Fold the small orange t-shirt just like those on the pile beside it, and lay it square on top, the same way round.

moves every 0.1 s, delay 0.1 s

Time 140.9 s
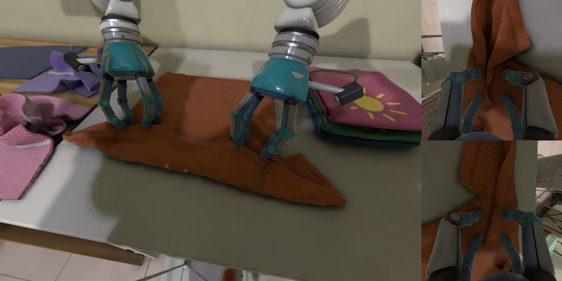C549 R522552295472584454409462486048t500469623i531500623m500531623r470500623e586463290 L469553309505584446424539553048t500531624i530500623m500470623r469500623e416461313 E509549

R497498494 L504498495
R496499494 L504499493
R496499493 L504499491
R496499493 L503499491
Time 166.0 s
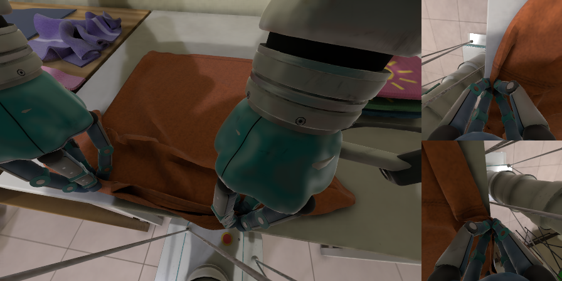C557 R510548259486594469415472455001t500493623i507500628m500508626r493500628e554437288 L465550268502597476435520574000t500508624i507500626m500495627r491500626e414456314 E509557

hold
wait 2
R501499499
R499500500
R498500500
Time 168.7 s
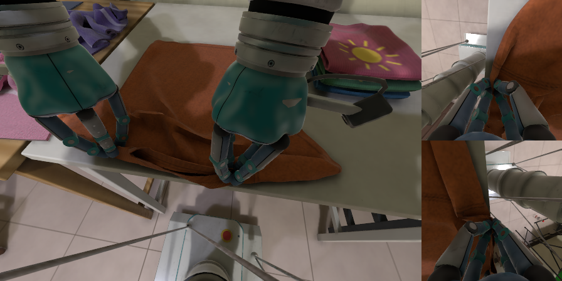C557 R510549271486594469416472454001t500493623i507500628m500508626r493500628e564444292 L467551280502597476435520574000t500508624i507500626m500495627r491500626e413453314 E509557

R501500502
hold
hold
L499498499
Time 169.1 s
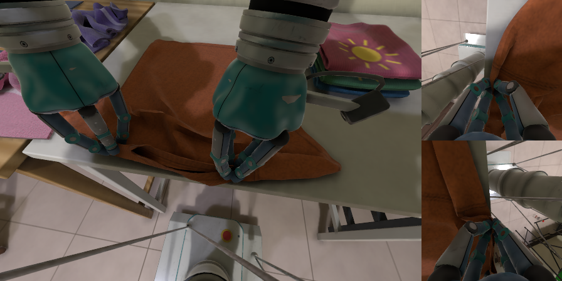C557 R510549272486594469416472454001t500493623i507500628m500508626r493500628e564444292 L467551281502597476435520574000t500508624i507500626m500495627r491500626e413452313 E509557

hold
hold
R500499499500500500500 L500499499500500500500
Le488514499
Le477526496
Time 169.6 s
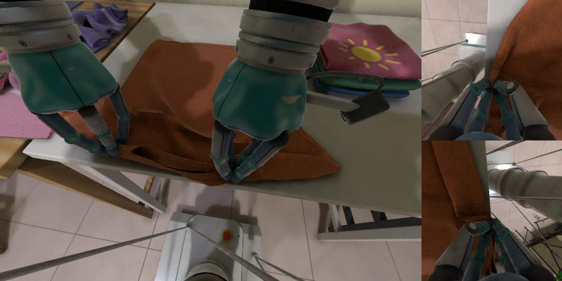C557 R510549272485594469416472454001t500493623i507500628m500508626r493500628e564444292 L467551281502597476435520574000t500508624i507500626m500495627r491500626e413452314 E509557

Le475533493
L499499499e478533492
Le482532491
Le482535489
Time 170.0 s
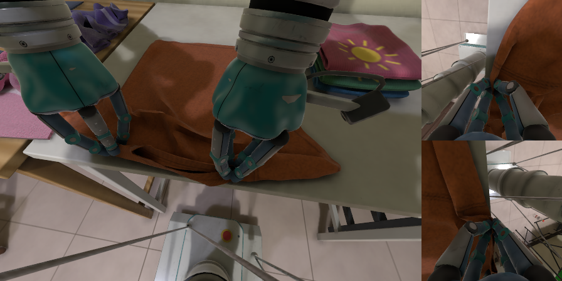C557 R510549272485594469416472454001t500493623i507500628m500508626r493500628e564444292 L467551281503597476435520574000t500508624i507500626m500495627r491500626e404465311 E509557

Le484536487
L499499499e486536486
Le489534486
Le491534485
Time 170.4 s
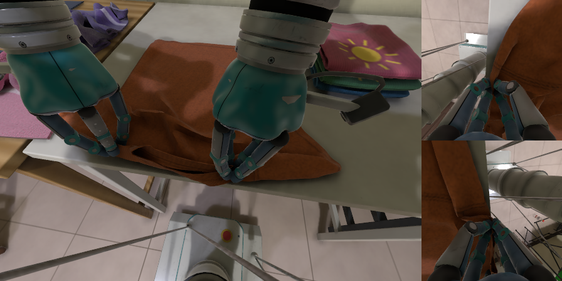C557 R510549272485594469416472454001t500493623i507500628m500508626r493500628e564444292 L467550281503597476435520573000t500508624i507500626m500495627r491500626e397480306 E509557

Le493535483
L499499499500501501500e496536482
Le498536481
L500500499500500500500e500534480
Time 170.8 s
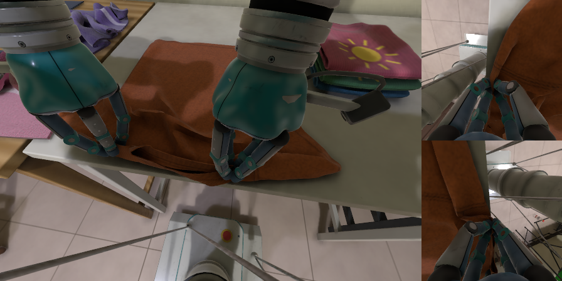C557 R510549272485594469416472454001t500493623i507500628m500508626r493500628e564444292 L467550281502597476436520574000t500508624i507500626m500495627r491500626e393495299 E509557

Re510510503 Le500521487
R500499499e522522505
Re526528504 Le500501499
Re526532503 Le500503500
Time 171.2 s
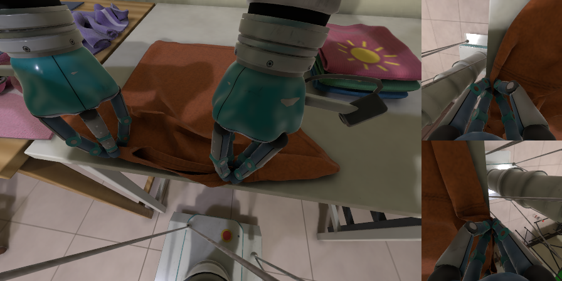C557 R510550272485594469416472454001t500493623i507500628m500508626r493500628e569450293 L467551281502597476435520574000t500508624i507500626m500495627r491500626e393505293 E509557

Re527535501 L499499499
Re526539498
R500499500e523540496
Re519541494
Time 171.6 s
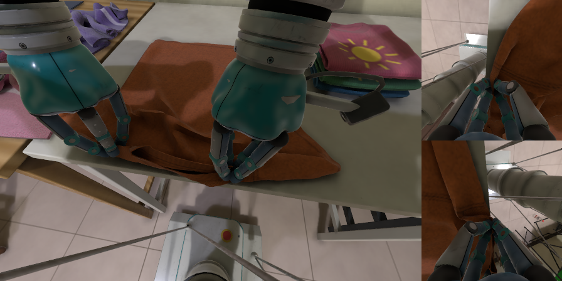C557 R510549272486594468416472454001t500493623i507500628m500508626r493500628e580464293 L467551281502597476435520574000t500508624i507500626m500495627r491500626e393505293 E509557

Re519544491
Re516545488
Re511543486
R500499500e508543484
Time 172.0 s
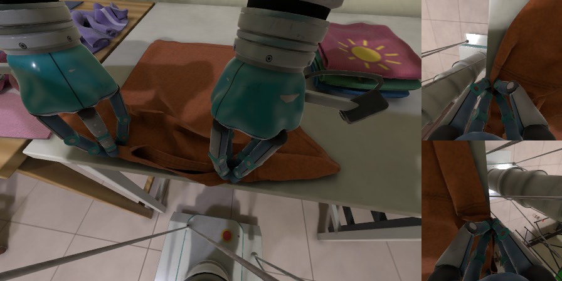C557 R510549272486594468416472454001t500493623i507500628m500508626r493500628e587482289 L467551281502597476435520574000t500508624i507500626m500495627r491500626e393505293 E509557

Re504543482
Re501542480
R500499499501500500500e498541478
Re495538478
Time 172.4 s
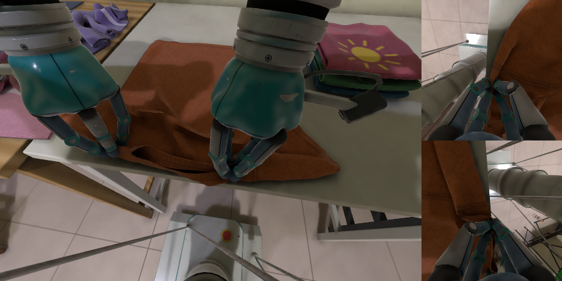C557 R510549272486594468416472454001t500493623i507500628m500508626r493500628e589500281 L467551281502597476435520574000t500508624i507500626m500495627r491500626e393505293 E509557

R499500499503500500500 L500499499502500499500
R499500498505501500500 L500499498504500499500
R498500497507501500500 L499500497505500498500
R498500497508500499500 L499501497506500498500
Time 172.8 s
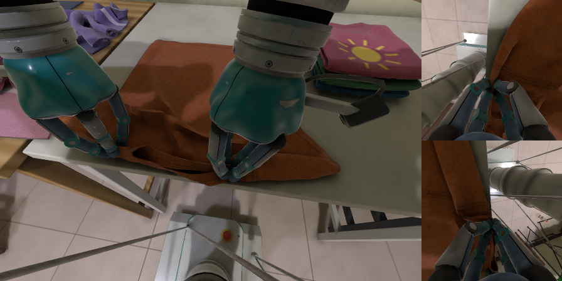C557 R509550272485595473416474453001t500493623i507500628m500508626r493500628e588510276 L467551280504598479435518574000t500508624i507500626m500495627r491500626e393505293 E509557

R498500497509500500500 L499501497507500498500
R498500497509500500500 L500501496507499497500
R498500496510501500500 L500501496507499497500
R497500496510501500500 L500501496507500497500
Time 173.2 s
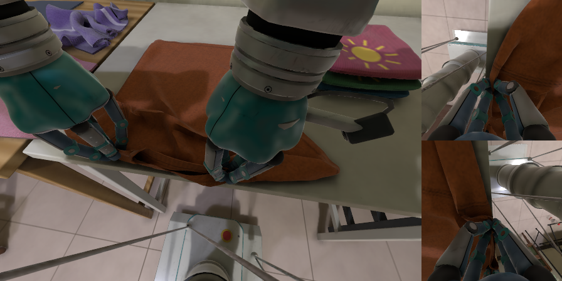C557 R508550271486598487415481450001t500493623i507500628m500508626r493500628e587510276 L467552279508599489435513575000t500508624i507500626m500495627r491500626e391506291 E509557

R498501497509500500500 L500501496507500497500
R498501497508500499500 L501501496507501497500e498509491
R498500497507500499500 L507500497506503497500e506539469
R498499498506500500500 L504500497504501498500e515567436
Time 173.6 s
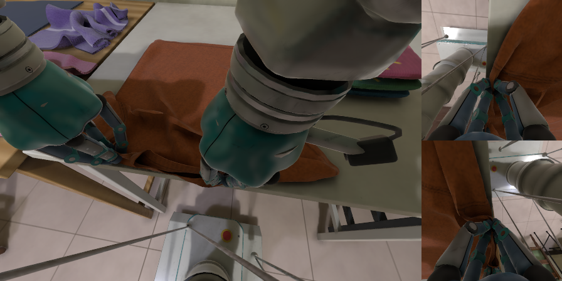C557 R507551270487599500415489449001t500493623i507500628m500508626r493500628e586510276 L468552279513599500437508577000t500508624i507500626m500495627r491500626e389508288 E509557

L496501497502498500500e514555437
R500500499502501500500 L494501498e507524468
R500500500
R500499500500500500500
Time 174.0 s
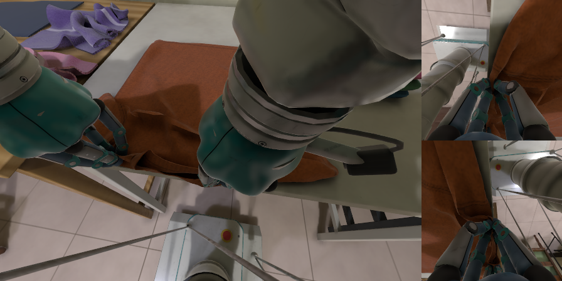C557 R507551270487599505414491449001t500493623i507500628m500508626r493500628e585510276 L467553278514599502436507577000t500508624i507500626m500495627r491500626e394528267 E509557

L500499500500499500500
R500499499
Rt500518487i465500474m500469475r534500474 L500499500500500500500t500480486i469500475m500535475r531500475e501503496
R500500499t500500496i488500489m500491490r512500489 L499499499t500498495i491500490m500513490r510500490e504507491
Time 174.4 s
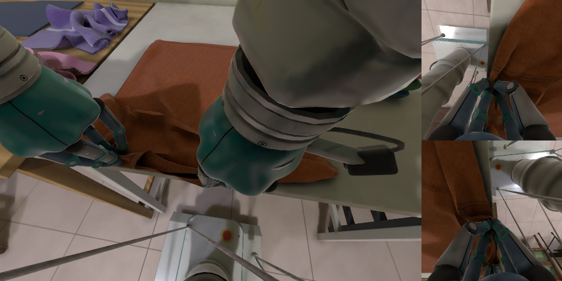C557 R507551270487599505414491449001t500493623i507500628m500508626r493500628e585510276 L467553278514599502435507576000t500508624i507500626m500495627r491500626e394528267 E509557

Rt500481499i517500497m500516496r483500497 Lt500518499i517500497m500488496r485500497e504507491
Rt500476501i527500497m500523498r474500497 Lt500523500i524500498m500473498r478500498
Rt500474501i528500495m500526499r472500496 Lt500525500i526500498m500467496r476500499
Rt500488500i517500498m500517500r482500498 Lt500512500i516500500m500477498r484500500
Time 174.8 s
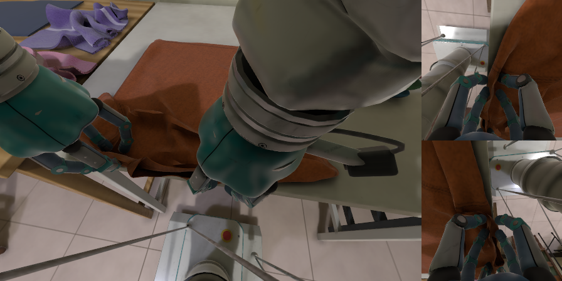C557 R507551270487599505414491449034t500475623i522500625m500522623r479500624e585510276 L467552278514599503436507576030t500525623i522500623m500482625r477500623e395530264 E509557

Rt500497500i506500499m500506500r493500499 Lt500503500i506500500m500491498r494500500
Rr499500501 Lm500499500
R500499499 L501499499t500497499i494500499m500507499r506500499e504504494
R500498498 Lt500492497i486500496m500515496r514500496e509511485
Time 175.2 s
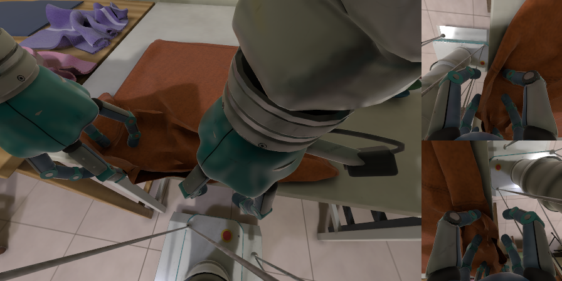C557 R507551270487599505414491449051t500468623i532500623m500533623r467500623e585510276 L467552278514599503436507576051t500532623i532500623m500468623r467500623e395530264 E509557

L500499498t500489496i482500494m500518494r518500494e509511484
R499499498 L500499498t500493498i490500497m500511497r511500497e504505491
R499499498 L500499499t500498500i498500500m500503500r503500500e501501497
R500499498 Lt500509504i514500505m500485505r486500505
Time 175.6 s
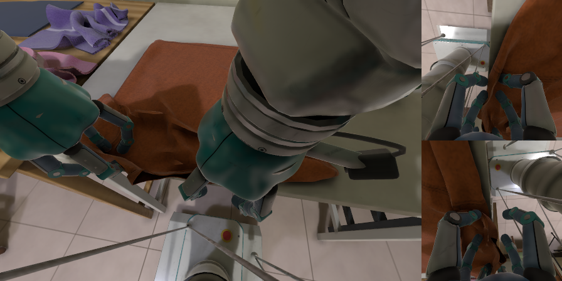C557 R507551269487599505414491449051t500468623i532500623m500532623r468500623e585510276 L467553278514599503436507576026t500523620i517500619m500483618r483500618e398534259 E509557

R500499498 L500499499t500509503
R500499498 L500499499
hold
L500499499
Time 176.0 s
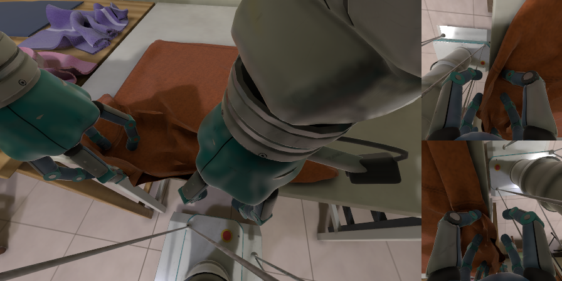C557 R507551269487599505414491449051t500468623i532500623m500532623r468500623e585511276 L467553277514599503436507576048t500531623i530500623m500470623r470500623e398534259 E509557

hold
Li501500500
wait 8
Re500488509
Re499475517
R500499499e498468520
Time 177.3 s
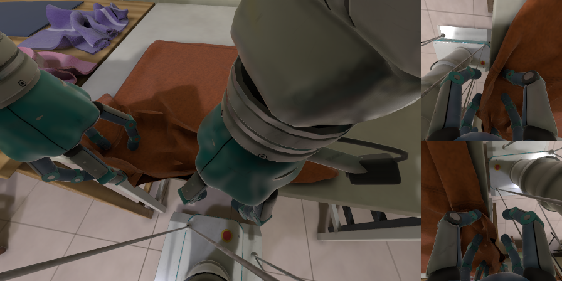C557 R507551269487599505414491449051t500468623i532500623m500532623r468500623e585508278 L467553277514599503436507576050t500532623i532500623m500468623r469500623e398534259 E509557

Re497467518
Re495468516
Re495474512
hold
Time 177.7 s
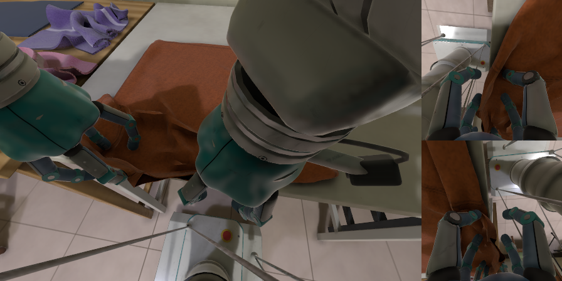C557 R507551269487599505414491449051t500468623i532500623m500532623r468500623e583494286 L467553277514599503436507576050t500532623i532500623m500468623r469500623e398534259 E509557

hold
hold
hold
R502488503e504499500
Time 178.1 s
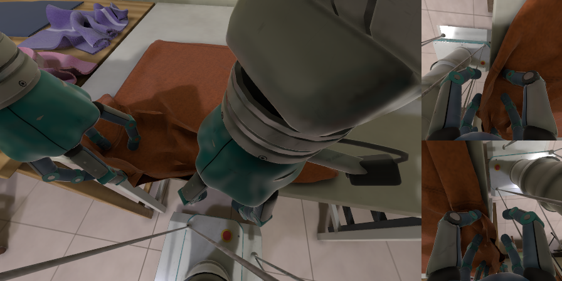C557 R507551269487599505414491449051t500468623i532500623m500532623r468500623e583491287 L467553277514599503436507576050t500532623i532500623m500468623r469500623e398534259 E509557

R503479505e507500499
R503484504e505501499
R501494501e502501499
hold
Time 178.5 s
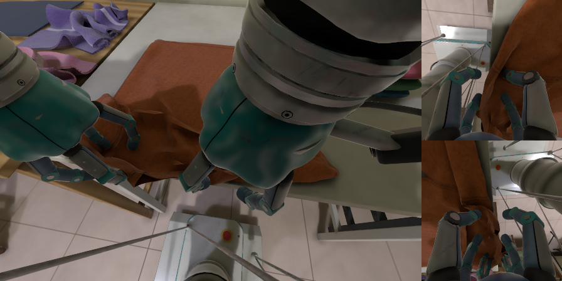C557 R508546270487599505414491449051t500468623i532500623m500532623r468500623e585491287 L467553277514599503436507576050t500532623i532500623m500468623r469500623e398534259 E509557

hold
hold
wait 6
R502491501 L500495501496501499500e499498507
R503484502 L500491502493501498500e498495513
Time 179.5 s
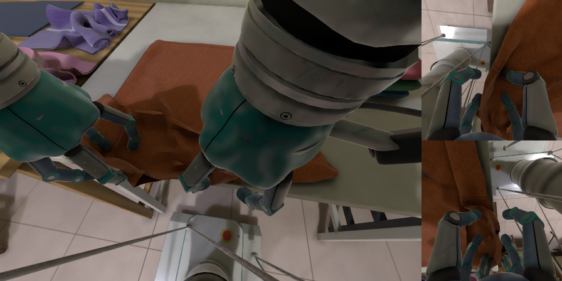C557 R508546270487599505414491449051t500468623i532500623m500532623r468500623e585491286 L467553277514599503436507576050t500532623i532500623m500468623r469500623e398534259 E509557

R504482504 L500489503493501497500e498494513
R505483504500499500500 L501489503494501497500e499494512
R507484504500496499500 L501489504494501498500e500495511
R508486505500493499500 L500489505495501498500e500495511
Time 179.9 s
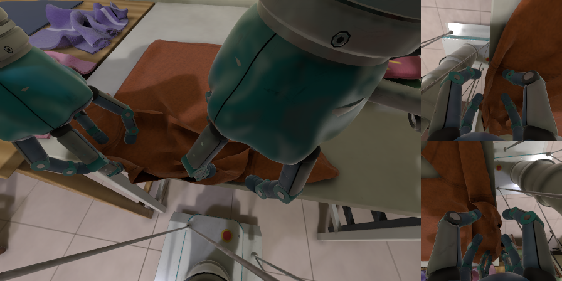C557 R510539272487599505415491449051t500468623i532500623m500532623r468500623e587487288 L467549278517598492437517576050t500532623i532500623m500468623r469500623e398532264 E509557

R508487506500491499500 L500488505496500498500e499494511
R509487505501490499500 L501488504496500498500e498492512
R509487506501490499500 L501489505496501498500e497491512
R510488506501490498500 L500489506497501498500e496492511
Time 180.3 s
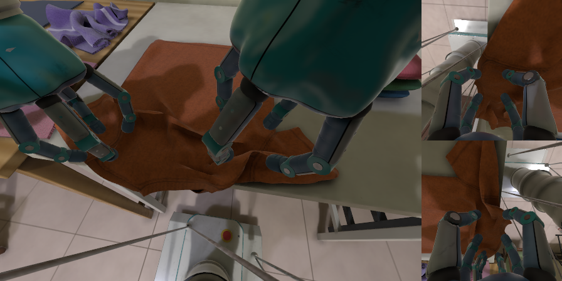C557 R513533274488599504422493438051t500468623i532500623m500532623r468500623e590481288 L468544280520597485439524575050t500532623i532500623m500468623r469500623e398529269 E509557

R511490507501490498500 L500489506497500497500e496492511
R511490507501490499500 L501489506497500497500e495491511
R512491507501491499500 L501489506498500498500e496490511
R512492506501491498500 L501488506498500498500e496490510
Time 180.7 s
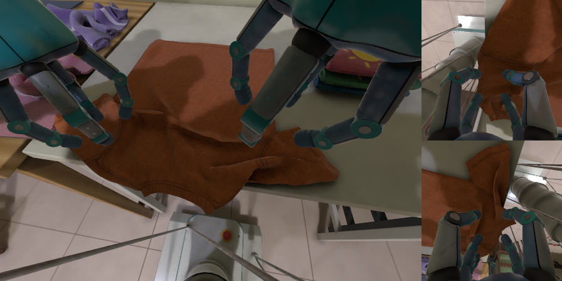C557 R518529277489599503432495427051t500468623i532500623m500532623r468500623e595476288 L468540283523595480440530574050t500532623i532500623m500468623r469500623e396525274 E509557

R512494506501491498500 L501489506498500497500e495490509
R511495506500491499500 L501489507499500497500e494490509
R511496506500492499500 L501489507499500497500e495490509
R510497506501493499500 L501489508499500497500e495490508
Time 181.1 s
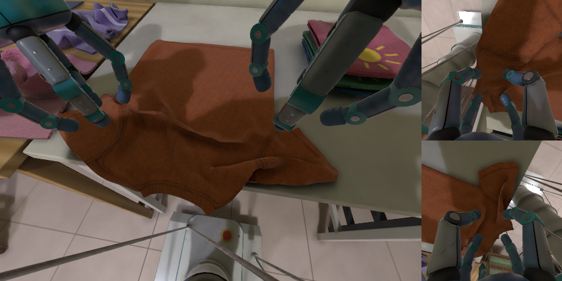C557 R524527280491600503443497418051t500468623i532500623m500532623r468500623e600472286 L469536286527594478442534574050t500532623i532500623m500468623r469500623e394520279 E509557

R509498505501494499500 L500489508499500497500e494489508
R508498504500495499500 L500489507500499497500e494490506
L501493504e497494504
hold
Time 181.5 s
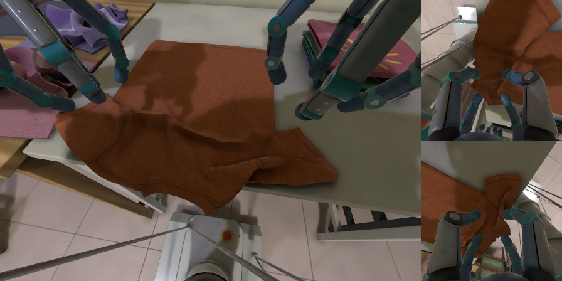C557 R528526282492600502451498413051t500468623i532500623m500532623r468500623e604470285 L469531290531592477443538573050t500532623i532500623m500468623r469500623e392516282 E509557

R500499499
hold
hold
Le490484506
Le480468513
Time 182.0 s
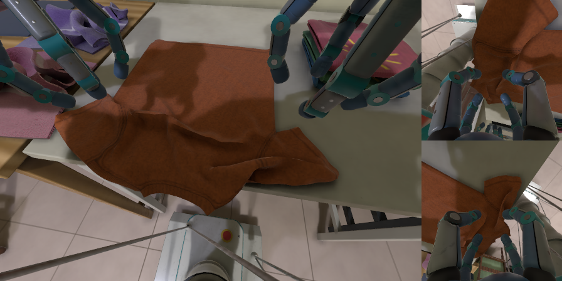C557 R528526283492600502451498413051t500468623i532500623m500532623r468500623e604470285 L469531290532592477443538573050t500532623i532500623m500468623r469500623e391515283 E509557

Le479461515
Le483460514
L499498500e486460513
Le489461512
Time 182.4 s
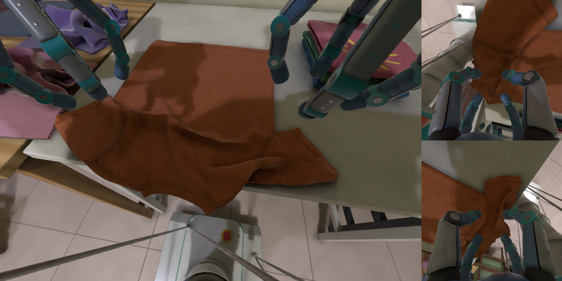C557 R528526283492600502451498413051t500468623i532500623m500532623r468500623e604470284 L469531290531592477443538573050t500532623i532500623m500468623r469500623e384500289 E509557

Le493461511
Le496462510
Le497464509
L500499500e500465509
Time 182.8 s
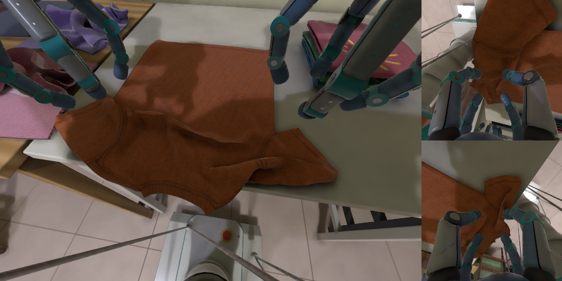C557 R528526283492600502451498413051t500468623i532500623m500532623r468500623e604470285 L469531290531592477443538573050t500532623i532500623m500468623r469500623e380483294 E509557

Le501467508
Le503469507
Le505467507
Le508468507
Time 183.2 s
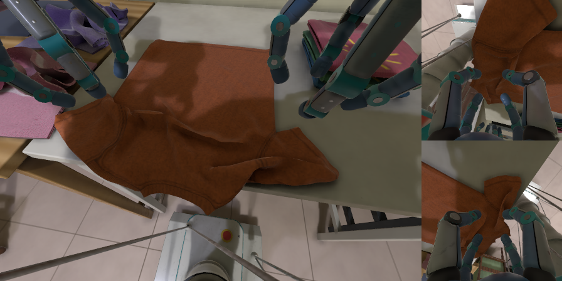C557 R528526283492600502451498413051t500468623i532500623m500532623r468500623e604470285 L469531290531592477443538573050t500532623i532500623m500468623r469500623e381468298 E509557

Re500499500 L500498500e508470505
Le507477504
hold
hold
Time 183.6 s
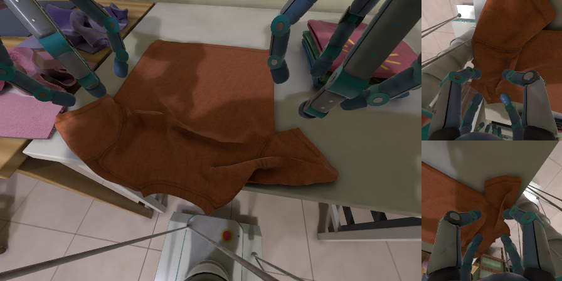C557 R528526283492600502451498413051t500468623i532500623m500532623r468500623e604470285 L469531290531592476443538573050t500532623i532500623m500468623r469500623e385455300 E509557

hold
hold
R500499500 L500499500 B499500500
R500499503 L500499502 B497500500
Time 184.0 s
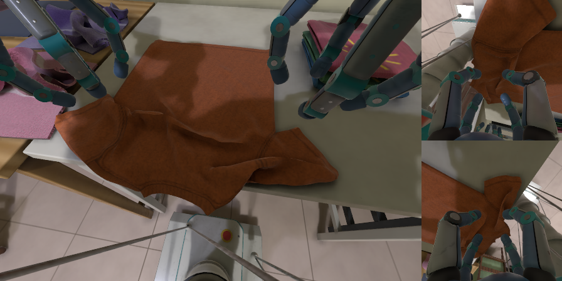C557 R528526283492600502451498413051t500468623i532500623m500532623r468500623e604470285 L469531290531592476443538573050t500532623i532500623m500468623r469500623e385455300 E509557

R501498505 L500499505 B494500500
R501498507 L501498507 B492500500
R501499509 L502498509 B490500500
R502499511 L502499511 B488500500
